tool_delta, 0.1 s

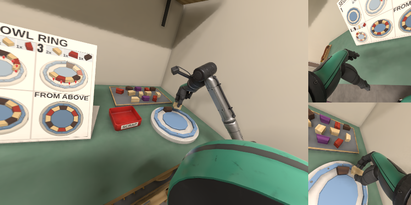R 194 233 479, 0 100 -1, 11 1 99, 22, tips 15 27 124, 23 64 125, 6 64 125, -10 43 56, -22 42 51. L -321 190 -25, 0 100 0, 78 0 -63, 96, tips 15 12 123, 21 -106 124, 4 -106 125, -13 -107 122, -28 -104 102. Base. Head -52 18. Camera 314, 12 48 87, 97 -25 0

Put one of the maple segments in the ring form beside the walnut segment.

R502504505504504500485t501508498i500497499m500497499r500499501l500499501 L500500500500500500500 B500500500
